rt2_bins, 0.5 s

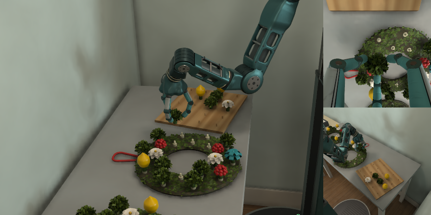R 470 114 984, 0 -1 -100, -64 76 -1, 50, tips 0 -34 152, 29 17 152, -29 17 152. Base. Camera 331 1445 1695, 12 -88 -45, -99 -10 -7

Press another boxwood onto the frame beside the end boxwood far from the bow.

0 131 145 128 128 128 128 193 128 128 128 128 128 128 128 128 128 128 128 128
